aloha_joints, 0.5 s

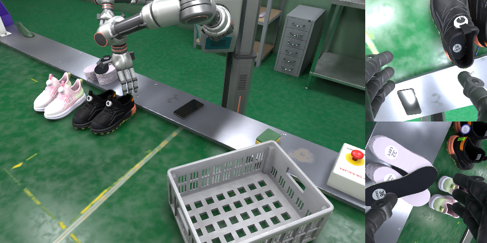R joints 70 38 -64 84 -79 74 132, 600 -91 198, 4 63 -78, 2 78 63, 75, tips 0 -49 145, 23 44 147, 0 44 146, -23 44 146. L joints -30 127 16 106 -63 65 -40, 470 395 204, -1 1 -100, 42 -91 -1, 88, tips 0 54 146, 23 -52 147, 0 -52 147, -23 -52 147. Torso joints 642. Camera 312 1411 833, -6 -77 -64, -100 8 0
[-0.530, 2.211, 0.272, 1.855, -1.099, 1.134, -0.701, 0.70, 0.000, 0.054, 0.146, 0.023, -0.052, 0.147, 0.000, -0.052, 0.147, -0.023, -0.052, 0.147, 1.230, 0.662, -1.121, 1.472, -1.385, 1.287, 2.306, 0.60, 0.000, -0.049, 0.145, 0.023, 0.044, 0.147, 0.000, 0.044, 0.146, -0.023, 0.044, 0.146, 0.642]

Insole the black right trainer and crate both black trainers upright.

[-0.738, 2.377, 0.337, 1.725, -1.003, 1.000, -0.458, 0.73, 0.000, 0.056, 0.145, 0.023, -0.054, 0.147, 0.000, -0.054, 0.147, -0.023, -0.054, 0.147, 0.922, 0.763, -0.925, 1.336, -1.067, 1.176, 1.851, 0.55, 0.000, -0.045, 0.145, 0.023, 0.043, 0.147, 0.000, 0.043, 0.147, -0.023, 0.043, 0.147, 0.642]
